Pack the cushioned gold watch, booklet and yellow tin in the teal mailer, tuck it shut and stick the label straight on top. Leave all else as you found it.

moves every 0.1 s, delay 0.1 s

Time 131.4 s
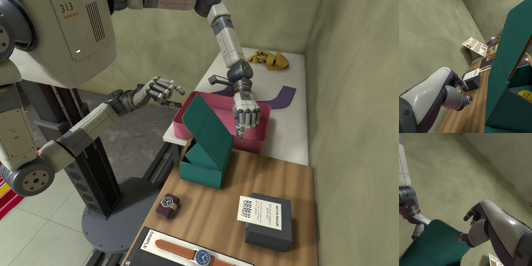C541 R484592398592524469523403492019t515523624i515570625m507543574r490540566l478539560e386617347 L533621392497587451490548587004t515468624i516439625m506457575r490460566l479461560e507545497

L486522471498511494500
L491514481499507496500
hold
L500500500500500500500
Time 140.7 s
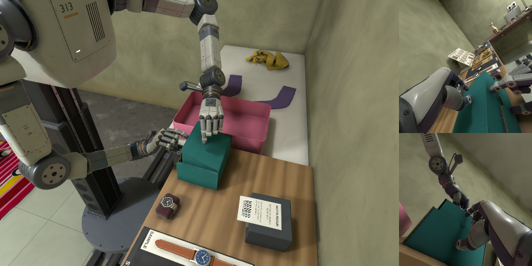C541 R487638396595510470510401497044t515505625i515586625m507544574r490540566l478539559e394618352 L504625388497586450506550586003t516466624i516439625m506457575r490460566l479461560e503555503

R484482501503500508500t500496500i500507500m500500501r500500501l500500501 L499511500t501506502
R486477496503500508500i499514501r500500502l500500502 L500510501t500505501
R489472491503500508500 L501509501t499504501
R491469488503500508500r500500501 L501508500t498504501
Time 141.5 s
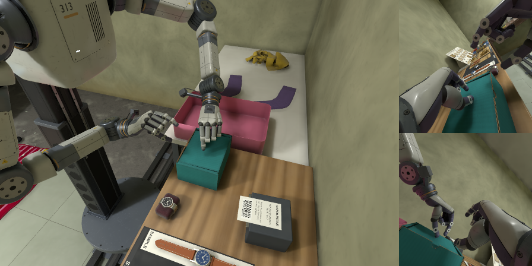C541 R476618391590534471533406490042t515507625i515586626m507544574r490540566l479539559e377614339 L504632389496587450506550586005t518468625i516439625m506457575r490460566l479461560e502560502

R500497495 L502504499t495505501
hold
Lt495505501
Lt495506501
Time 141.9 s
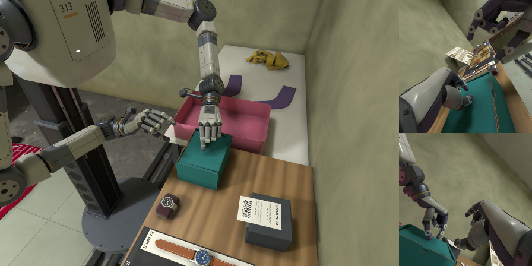C541 R476615388590534471532406490042t515507625i515586626m507544574r490540566l479539559e376613337 L504632389496587450506550586004t517467624i516439625m506457575r490460566l479461560e502560502

Lt494506501
hold
R502501499
Lt494507501
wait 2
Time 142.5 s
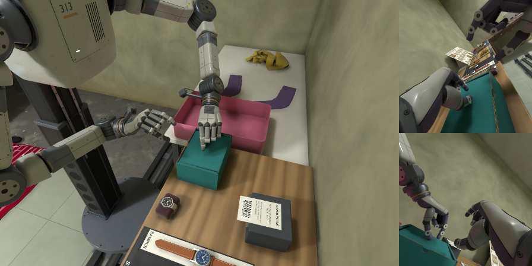C541 R476615388590534471532406490042t515507625i515586626m507544574r490540566l479539559e376613337 L503632389496587450506550586003t515466624i516439625m506457575r490460566l479461560e502560502

Ri500501500m500500501 Lt494508501
Rt500496501i502506501m499501512
Rt500489500i505513500m498512532 Lt494508502
Rt500484499i506514500m499541547
Rt500485498i506513498m500554538 Lt494508502
Ri505508498m502544517
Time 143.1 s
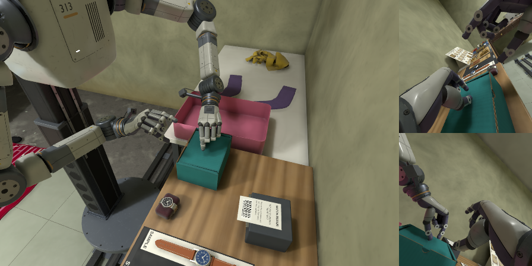C541 R476615388590534471532406490065t515497625i519598626m505556608r490540566l479539559e376613337 L503632389496586450506550586004t515467625i516439625m506457575r490460566l479461560e502560502

Rm501524501 Lt495509501
Ri501501500m501513499
hold
Lt495510501
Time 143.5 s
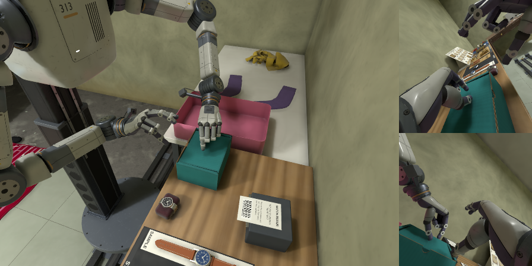C541 R476615388590534471532406490096t515488623i524606624m506602625r490540566l479539559e376613337 L503632389496587450506550586004t515467625i516439625m506457575r490460566l479461560e502560502

hold
hold
R508500492501500502500t500513501i500489501m500492500 L503500499
R516500482501500503500t500517501i500486501m500488500 L503496500
R525500471501499504500t500515501i500487500m500488500 L504489501t496509500
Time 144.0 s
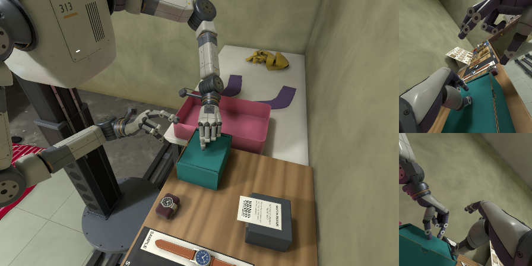C541 R478615386589535472534406489091t515495624i524599626m506602625r490540566l479539559e376613336 L503631388496587450506550586007t513470625i516439625m506457575r490460566l479461560e502560502

R530499464502499506500t499513500i500489500m500488500 L505485505t498505500
R533499460502499507500t499514500i500488500m500488500 L509485512498501500500t503496499
R533498460502499507500t500513500i500488500m500488500 L513489519497502500500t504493499
R533499461502499506500t500511500i500488500m500488500 L518492523497503500500t504493499
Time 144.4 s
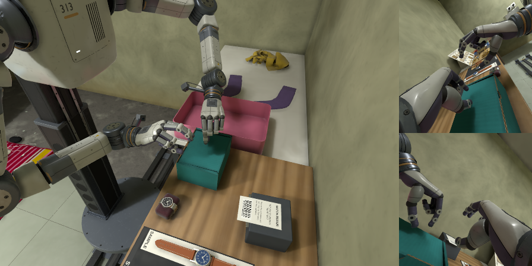C541 R488615373587542473540409488061t515510624i524585625m506588625r490540566l479539559e380610328 L505627391496586449506551586012t511475625i516439625m506457575r490460566l479461560e502556505

R533499461502499506500t500509500i500488500m500488500e516487476 L518493524497503501500
R534502460502499507500t500509500i500489500m500488500e517486476 L518494524497503501500t501498500
R533506461502499507500t500504500i500495500m500493500e517487479 L517494523496502501500
R530516464502499507500t500503500i500497500m500495500 L514496520497502500500
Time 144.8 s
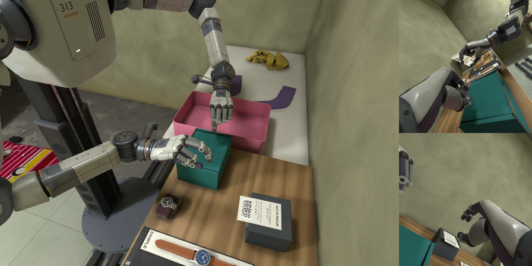C541 R504616355582552477550414486030t515524624i524568625m506571625r490540566l479539559e386605318 L513623401493583445509555583006t515469624i516439625m506457575r490460566l479461560e501550509

R527525467502499507500i500498500m500499500 L510496514
R523534472502499508500t501508498i500494499m500495499r500500498l500500499 L505498507499501500500
R519539476502499507500t501503499i500498499m500498499r500500499l501500500
R514534483502499505500t501509498i499496499m500494498r500500498l500500499
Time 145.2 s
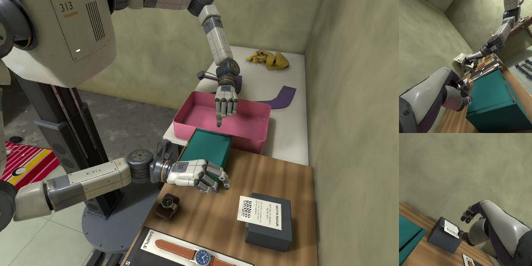C541 R515627342577561480559421484021t515529624i524564625m506567625r490540565l479539559e392602314 L517622406492582443511557581005t515468624i516439625m506457575r490460566l479461560e500548512

R510525488501499504500t500497501i500503501m500500501r500500501l500500501
R505512494m500501501
R502504498
hold
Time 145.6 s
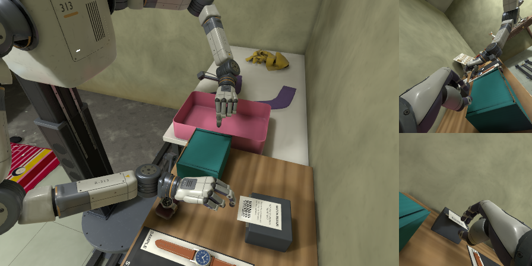C541 R518636338574564481562423484021t515529624i523565625m506565625r490540566l478539559e395603314 L517622406492582443511557581005t515468624i516439625m506457575r490460566l479461560e500548512

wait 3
R499499501
L500500499
hold
hold
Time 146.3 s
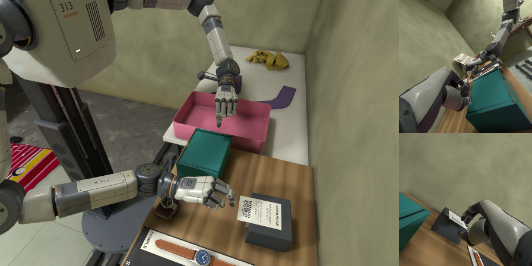C541 R518636338574564481562423484024t515527624i524566626m506566625r490540566l478539560e395603314 L517622406492582443511557581005t515468624i516439625m506457575r490460566l479461560e500548512

hold
R504501499t500503500i500498500m500499500
R509501498t500507499i500496499m500497499r500500498l501500498
R515502497t500502500i500498500m500499500r499500500l501500500e514500500
R519503496t500505499i500497499m500497499r500500499l500500499
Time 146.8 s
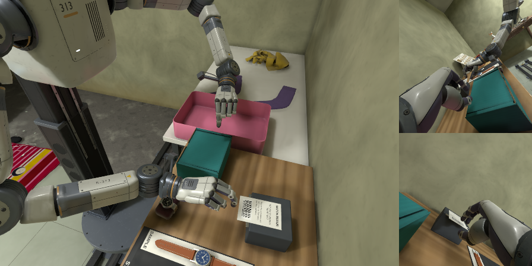C541 R520636337574564481562423484020t515530624i524565626m506565625r490540566l479539559e396603315 L517622406492582443511557581005t515468624i516439625m506457575r490460566l479461560e500548512

R520503496t500502500i500496500m500496500r500500501l500500501
R516503497i500495500
R510502497t500502501m500496501
R506501498i500495500m500496500
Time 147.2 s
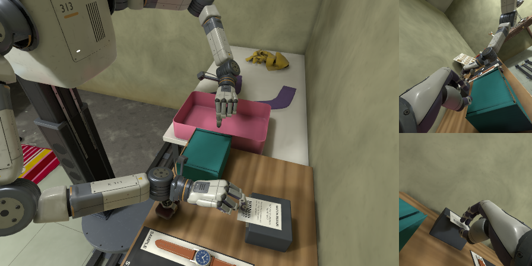C541 R527638336574564481562423484012t516534624i524560625m506561625r490540566l479539559e403603316 L517622406492582443511557581005t515468624i516439625m506457575r490460566l479461560e500548512

R503500499t499503500i500495500m500495500
Rt499505500i500495500m500495500
Ri500495500m500495500
Rt500505500i500499500m500495500
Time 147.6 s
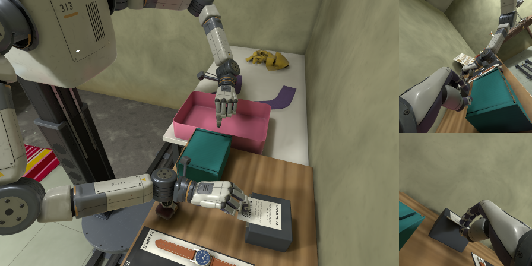C541 R529638335574564481562423484005t515536624i524555625m506557625r490540566l479539559e404604316 L517622406492582443511557581005t515468624i516439625m506457575r490460566l479461560e500548512

Rt500506500m500499500
Rt501506498i499496499m500498499
R502497499t501510496i499494498m499496497r500500497l500500498
R504493499i498493497m499494496l501500497
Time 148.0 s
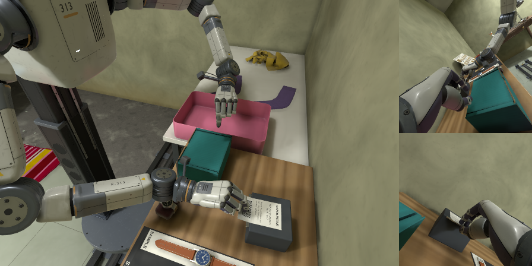C541 R528638335574564481562423484002t515538626i524555626m507555626r490540566l479539559e404604316 L517622406492582443511557581005t515468624i516439625m506457575r490460566l479461560e500548512

R504489499m499495497r500500497
R505486499t501506498r500500497l501501497
R505484499m500497499r500500497
R505484499r500500497l500500498
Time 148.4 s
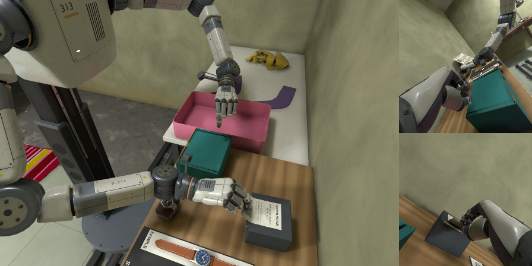C541 R530634335574564481562424484000t515541624i523553625m506553624r490540562l479540556e405603315 L517622406492582443511557581005t515468624i516439625m506457575r490460566l479461560e500548512

R505484499r500500497l500500498
R505485499
R504485499i500496499r500501498l500501498
R503485499e504493492
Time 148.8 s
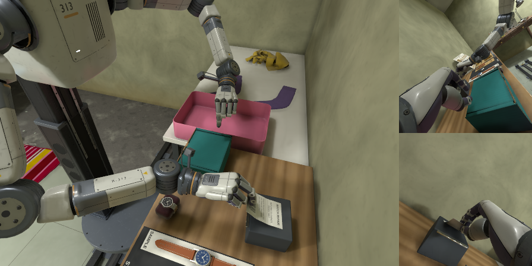C541 R532627335574564481562423484000t515541624i523552625m506553625r490540559l479540553e406601314 L517622406492582443511557581005t515468624i516439625m506457575r490460566l479461560e500548512

R502482499
R500479500t500506498r500501499l500501499
R495474501
R491471502
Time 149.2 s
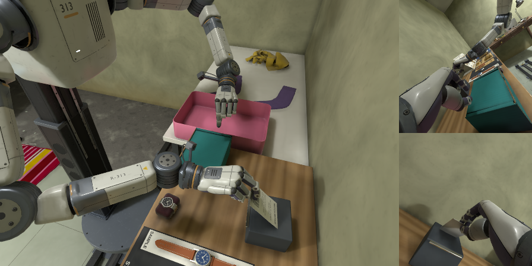C541 R533620334574564481562423484000t515541624i524552625m506553625r490541557l478541552e407599311 L517622406492582443511557581005t515468624i516439625m506457575r490460566l479461560e500548512

R490475502r499501499l500500499
R493482502
R496490501
hold
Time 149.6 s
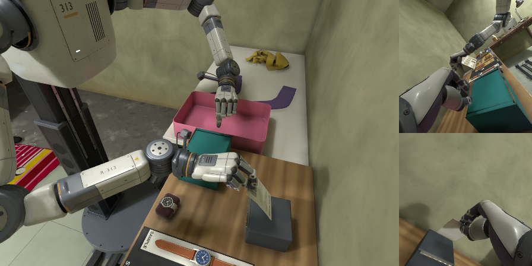C541 R529610335574564481562423484000t515541624i524552625m506553625r490542556l478542551e406596307 L517622406492582443511558581005t515468624i516439625m506457575r490460566l479461560e500548512

hold
hold
R496501509e500501502
R491501519500501499500e499506506
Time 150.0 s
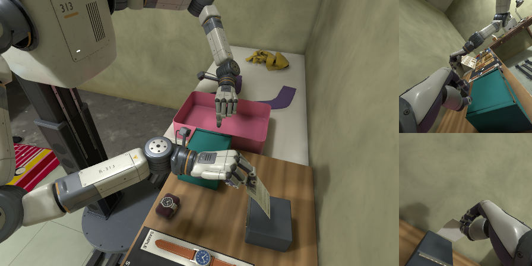C541 R529609335574564481562423484000t515541624i524552625m506553625r490542556l478542551e406595307 L517622406492582443511557581005t515468624i516439625m506457575r490460566l479461560e500548512

R485500531499501497500e496513513
R481500539499502496500e494518520
R479500543499502496500e494519524
R478501543499502496500e495519525
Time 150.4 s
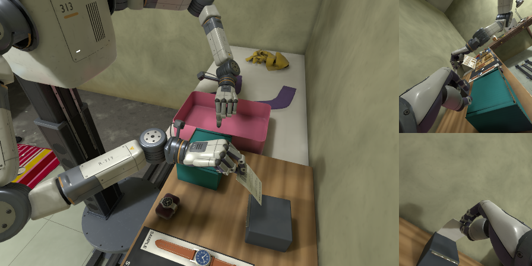C541 R525609344576562480560422484000t515541624i524552625m506553625r490542556l478542551e404600311 L517622406492582443511557581005t515468624i516439625m506457575r490460566l479461560e500548512

R478501543499502496500e495518527
R479501543499502497500e495518528
R479500543499502497500e496517530
R479501543498502496500e496516530
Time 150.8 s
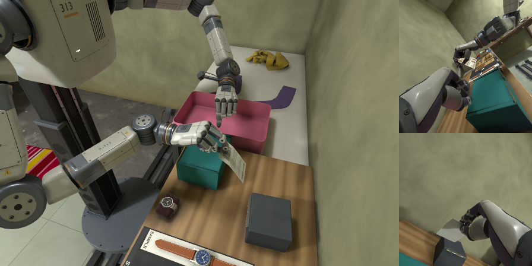C541 R515609364578557476555418483000t515541624i524552625m506553625r490542556l478542551e402607322 L517622406492582443511557581005t515468624i516439625m506457575r490460566l479461560e500548512

R479502542498502496500e495514531
R480503540499502497500e495512530
R483504534500501497500
R486505528499501497500
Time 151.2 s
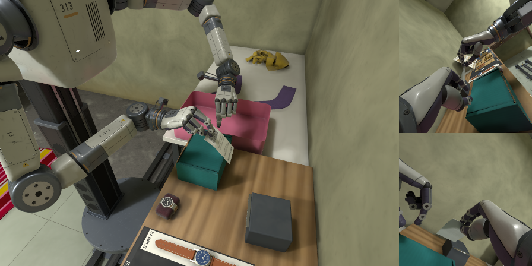C541 R506609381580553473550415483000t515541624i524552625m506553625r490542556l478542551e400614335 L517622406492582443511557581005t515468624i516439625m506457575r490460566l479461560e500548512

R490506520
R493504514
R497502507
R499501503
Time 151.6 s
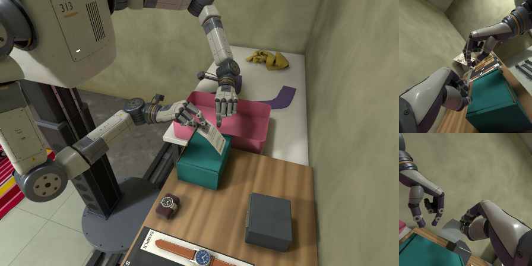C541 R501611391582550471548414484000t515541624i524552625m506553625r490542556l478542551e399616342 L517622406492582443511557581005t515468624i516439625m506457575r490460566l479461560e500548512

hold
hold
R500503499
R500506499
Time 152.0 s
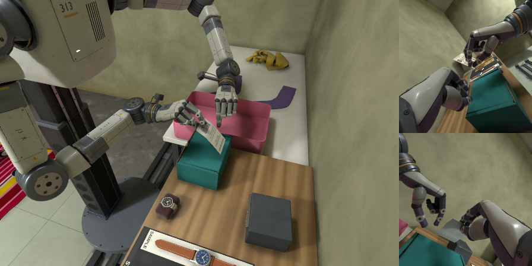C541 R501611391582550471548414484000t515541624i524552625m506553625r490542556l478542551e399616343 L517622406492582443511557581005t515468624i516439625m506457575r490460566l479461560e500548512

R500509500500501499500
R500511500
R500510500
R500507500
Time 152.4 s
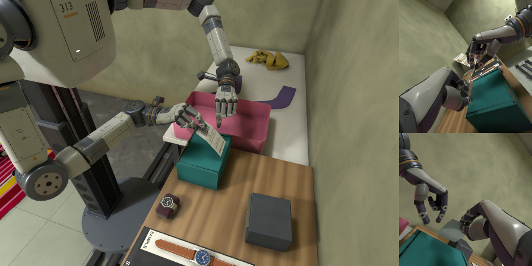C541 R501614391582550471547413483000t515541624i524552625m506553625r490542556l478542551e398616343 L517622406492582443511557581005t515468624i516439625m506457575r490460566l479461560e500548512

R500504500
hold
Rt499505498m500496498r500501499
hold
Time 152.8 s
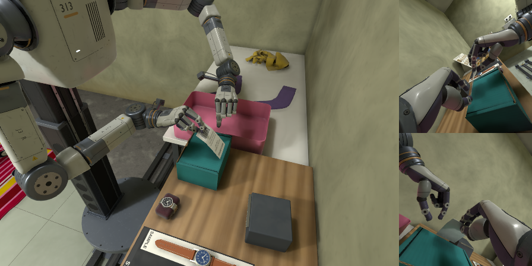C541 R501616391582550471547413483000t515541624i524552625m506553625r490542556l478542551e398616343 L517622406492582443511557581005t515468624i516439625m506457575r490460566l479461560e500548512

hold
R500500500501501500500 L500501498
R500500501 L501502494
R500501501501502500500 L501503491
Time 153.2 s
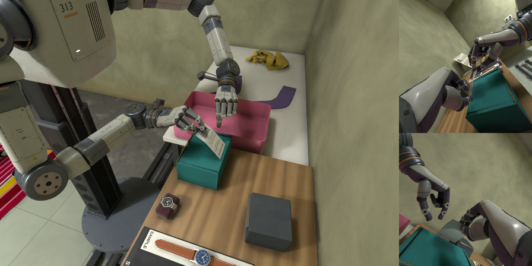C541 R501616391582550471547413483000t514540624i524551625m506552624r490543556l478542551e398616344 L517622406492582443511557581005t515468624i516439625m506457575r490460566l479461560e500548512

R500502501501502499500 L501504488
R499505501 L501504487
R498508502501501500500 L501504487
R496511502 L501505487
